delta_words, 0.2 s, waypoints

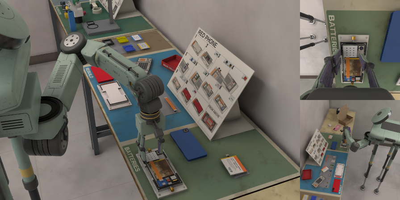R -18 829 934, 0 100 0, 93 0 36, 52. Base. Camera 889, -2 56 83, 100 3 0

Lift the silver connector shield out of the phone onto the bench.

R down 12 tipaway 0
